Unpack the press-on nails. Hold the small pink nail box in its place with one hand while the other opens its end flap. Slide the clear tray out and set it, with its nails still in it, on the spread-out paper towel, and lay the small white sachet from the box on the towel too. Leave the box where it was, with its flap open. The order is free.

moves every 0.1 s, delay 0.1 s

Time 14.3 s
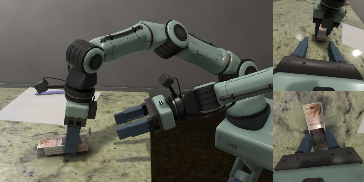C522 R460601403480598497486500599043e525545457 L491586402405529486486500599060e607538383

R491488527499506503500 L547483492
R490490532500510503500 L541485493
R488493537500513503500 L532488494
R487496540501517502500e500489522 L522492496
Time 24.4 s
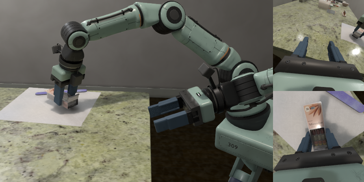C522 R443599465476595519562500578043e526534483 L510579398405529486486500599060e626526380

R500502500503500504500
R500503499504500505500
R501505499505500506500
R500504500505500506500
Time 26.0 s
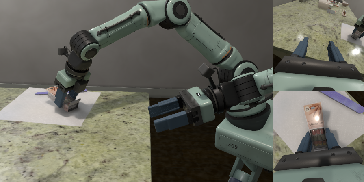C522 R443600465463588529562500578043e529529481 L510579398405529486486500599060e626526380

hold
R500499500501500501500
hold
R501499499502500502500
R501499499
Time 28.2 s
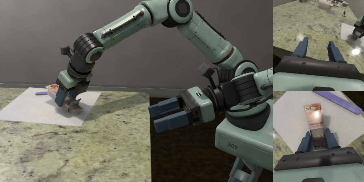C522 R443599465459585533562500578043e531528480 L510579398405529486486500599060e626526380

R488499508497500496500
R486499510497500496500
R484500512497500496500
R484500512497500496500
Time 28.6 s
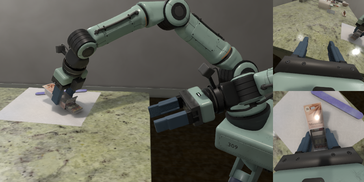C522 R440599467462587530562500578043e528530481 L510579398405529486486500599060e626526380

R484502513496500495500
R485503512496500495500
R485505512495500494500
R485505511496500494500
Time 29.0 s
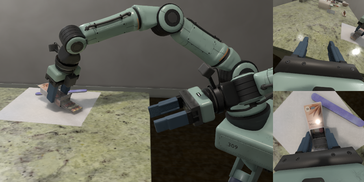C522 R435599471467591526562500578042e525535482 L510579398405529486486500599060e626526380

R484505512496500496505
R484504512
R484502512500500501500
R484500511503500504500
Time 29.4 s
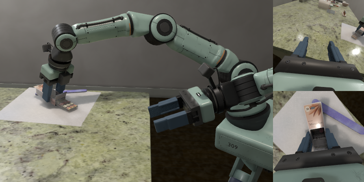C522 R430601475471593523562500578042e520543482 L510579398405529486486500599060e626526380

R485498511506500508500
R485496510508500511500
R488495509509500512500
R488495508510500513500
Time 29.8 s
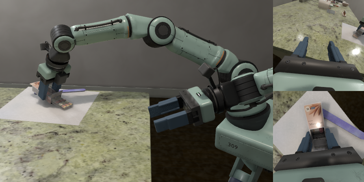C522 R426600479464589528562500578042e519545482 L510579398405529486486500599060e626526380

R491496506508500511500e505490501
R493498505507500508500
R496499503504500505500
hold
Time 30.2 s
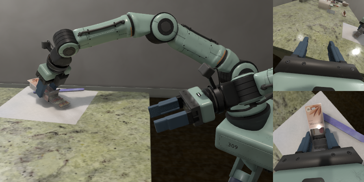C522 R423598480455582535562500578042e520542482 L510579398405529486486500599060e626526380

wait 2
R499500501
R499498501
R499496501501500501500
R499495501
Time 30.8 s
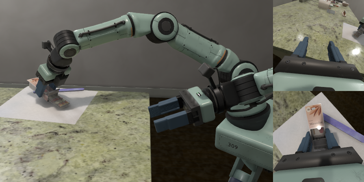C522 R423598481454581536562500578042e521542482 L510579398405529486486500599060e626526380

R498494501
R497495502
R496496502
R497498503
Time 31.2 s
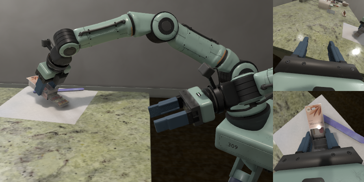C522 R422597481454581537562500578042e521542482 L510579398405529486486500599060e626526380

hold
hold
hold
hold
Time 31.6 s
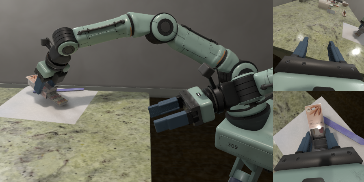C522 R422596482454581537562500578042e520542482 L510579398405529486486500599060e626526380

R500500499500499500500 L497501504
R501501498499498499500 L494502510500501500500
R502501497499496498500 L488505519500503499500
R503502497498495497500 L483507527500504499500
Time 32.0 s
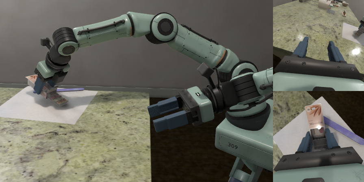C522 R422596482453581536561500579042e520542482 L510579399405529487486500599060e625526380

R503502495498493496500 L476509537500505499500
R504502494497492495500 L470511546500506499500
R505503493497490495500 L466513553500507499500
R506503493497489494500 L464514556500507498500
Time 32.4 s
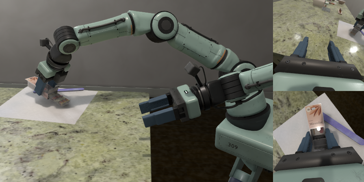C522 R422597480454583531556500583042e521541483 L503582409405530491491500600060e617529382

R507504492496488494500 L464515558500508498500
R508504491496488493500 L464515558500508498500
R508505491497487494500 L463515559500508499500
R508505490498487494500 L463515559500508499500
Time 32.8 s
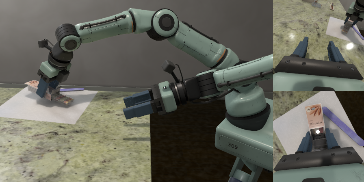C522 R424598478456587523545500589042e522540486 L492586427405532499499500600060e604536389

R508505490498487495500 L463515559500508499500
R509504489498487495500 L463515558500508498500
R509505490498487496500 L463514555500508498500e468521543
R508505491499488497500 L463514551500507499496
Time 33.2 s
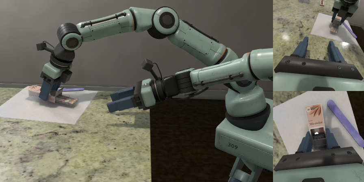C522 R427599475459590514532500595042e522539488 L481591446406533507508500600060e591543400

R507504492499490497500 L463513543500506499500
R505504494499492498500 L463513535
R504502495499494498500 L466511525500503500500
R503502496500495499500 L471509516
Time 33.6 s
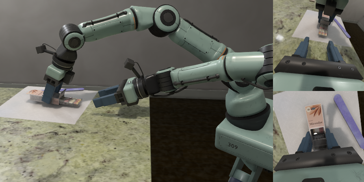C522 R429601472461592508521500598042e523537490 L469595461407535514515500599056e583551414

R502501497500497499500 L478506509
L484503504
hold
hold
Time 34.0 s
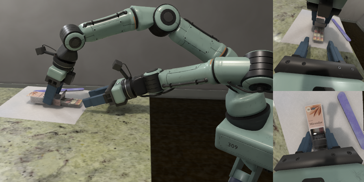C522 R430601471461592506517500599042e523537490 L461598466408535515516500599056e579557423

hold
L499500499
hold
hold
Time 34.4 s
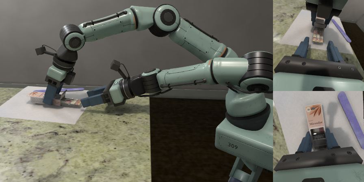C522 R430601471462592506517500599042e523537490 L460598466407535515516500599056e579558424

hold
L498501500500500500496
L496501501
L491502501500500501500
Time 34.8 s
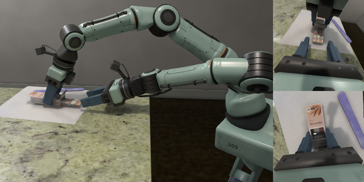C522 R430601471462592506517500599042e523537490 L460598466407535515516500599052e579558424

L487502502
L484503502500500502500
L482502503501500502496
L483502502501500502500
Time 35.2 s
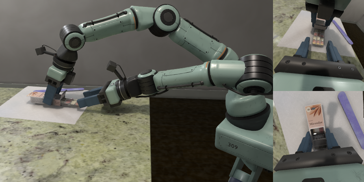C522 R430601471462592506517500599042e523537490 L457599466407534515516500599052e578561428

L485501502
L489499502
L493499502500500501500
L496499502
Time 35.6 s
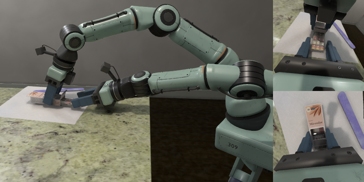C522 R430601471462592506517500599042e523537490 L452599467407532515516500599048e576567434

hold
hold
L500500500500500500496
hold
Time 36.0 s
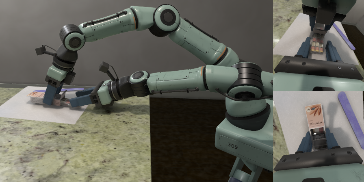C522 R430601471462592506517500599042e523537490 L451599467406532515516500599048e576569435

hold
L500500499500500500496
hold
R500500500 L500500500500500500496
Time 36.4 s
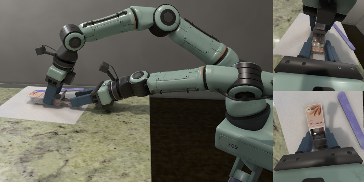C522 R430601471462592506516500599042e523537490 L451599467406532515516500599040e576569435

hold
L500500501500500500496
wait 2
R499500500
R498499500500500501500
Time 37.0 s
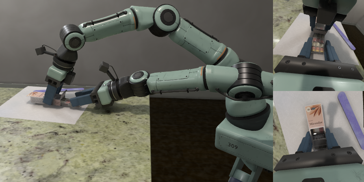C522 R430601471462592506516500599042e523537490 L451599467406532515516500599039e576569435

R496499500500500502500
R493498501500500503500
R490498502500500504500
R488498502
R485498502501501503500
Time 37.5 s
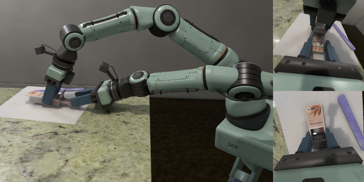C522 R429601471460591506516500599042e523538490 L451599467406531515516500599039e576569436

R484498502
R484498502
R485499502500500501500
R488499501
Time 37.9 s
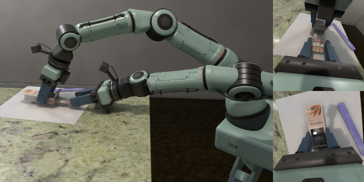C522 R424600472458590507517500599042e521541489 L451599467406532515516500599039e576569435

R491500501500500501500
R495500501
hold
hold
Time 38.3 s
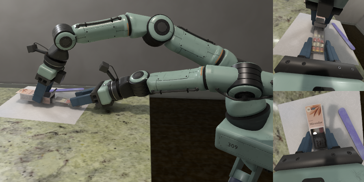C522 R421600472457590507517500599041e518545487 L451599468406532516516500599039e576569435

hold
L499501499500500499500
L499501499499500497500
L498501500499499496500
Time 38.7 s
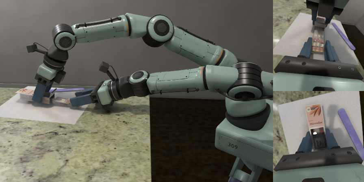C522 R421600472457590507517500599041e518545487 L451599467407532515516500599039e576569435

R500500500500500500505 L499501501499500494500
L499503501499500494500
L500504500499501494500
hold
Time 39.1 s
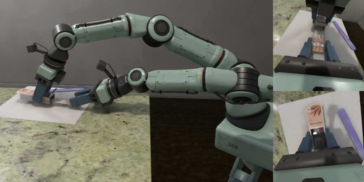C522 R421600472457590507517500599041e518545487 L450600468409538515516500599039e576572437

hold
L500501500500500499500
hold
hold
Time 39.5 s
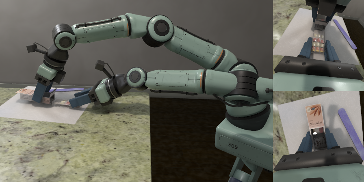C522 R421600472457590507517500599040e518545487 L450600467410540515516500599039e576574439

hold
hold
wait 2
L500501500500500500517
hold
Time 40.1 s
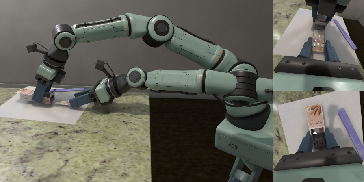C522 R421600472457590507517500599040e518545487 L450600467410540515516500599039e576575439

hold
hold
L501498500
L504497500
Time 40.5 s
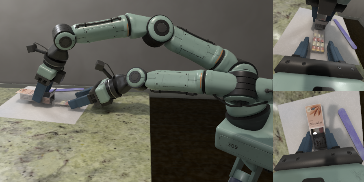C522 R421600472457590507517500599040e518545487 L450600467410540515516500599056e576575439

L509495500e503470486
L515494498
L522493494
L529493488e515443479
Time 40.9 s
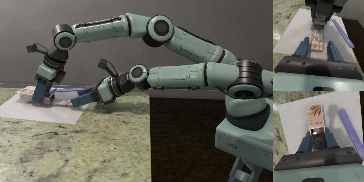C522 R421600472457590507517500599040e518545487 L453599468409540515516500599056e576568436

R500500500500500501500 L536493484e519445469
R499500500500500503500 L544491478
R498499500501500505500 L550489475
R496498500501500509500 L555486473
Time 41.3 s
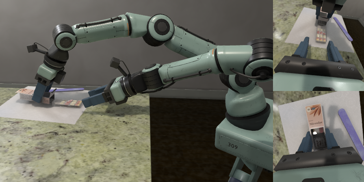C522 R421600472456589507517500599040e519545488 L464596462410540514516501599056e581550427

R494496501502500512500 L557485471
R493495501502500515500 L558484470
R493495501502500516500 L558484468
R494495500502500517500 L558485468
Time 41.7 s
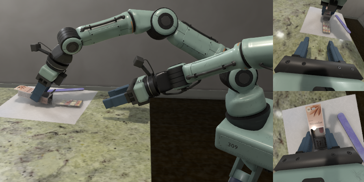C522 R419599473445583509517500599040e521540489 L482592452410540515516500599056e591538409

R495495500502500517500 L556486468
R496495500502499516500 L552487471
R498496500502499514500 L545488475
R499497500502500512500 L534491481
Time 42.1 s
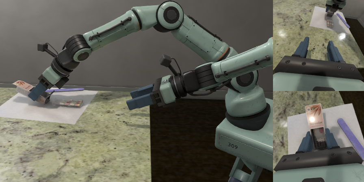C522 R417598473431571511517500599040e525534488 L499588442410540515516500599056e604530396

R500498500502500511500 L523493487
R501498500501500509500 L513496493
R501498500501500508500 L506498497
R501498500501500507500
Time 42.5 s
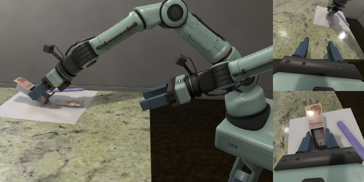C522 R417597473423562513516500599040e528531485 L507585437410540515516500599056e613526391

R502498499501500506500
R501499499501500505500
R501499499
R501500500500500502500
